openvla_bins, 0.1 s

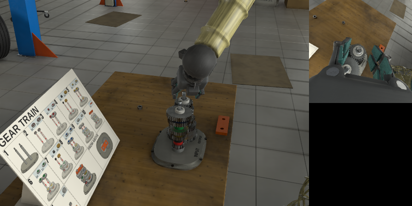R 101 -41 1069, -5 28 96, 100 -2 6, 60. Base. Camera 688, 1 -88 -48

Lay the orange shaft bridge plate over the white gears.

138 127 124 121 131 130 137 128 128 128
